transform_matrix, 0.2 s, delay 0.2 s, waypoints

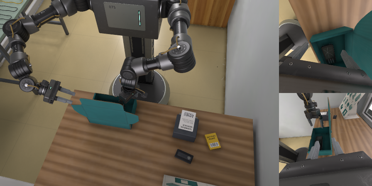R 578 -191 235, -4 90 -44, 99 9 9, 40. L 490 77 120, 5 -9 -99, 88 -46 9, 109. Base. Camera 1086 312 1239, -50 -14 -85, -20 98 -5
right matrix: -0.123 0.992 -0.040 0.578 0.430 0.090 0.898 -0.191 0.894 0.093 -0.438 0.235; gripper: 0.040
left matrix: 0.465 0.884 0.051 0.490 0.883 -0.460 -0.094 0.077 -0.060 0.089 -0.994 0.120; gripper: 0.109
base: 0.000 0.000 0.000

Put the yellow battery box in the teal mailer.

right matrix: -0.002 1.000 0.003 0.603 0.341 -0.002 0.940 -0.167 0.940 0.002 -0.341 0.256
left matrix: 0.723 0.688 0.064 0.486 0.689 -0.710 -0.150 0.153 -0.058 0.152 -0.987 0.124
base: -0.001 0.000 0.000
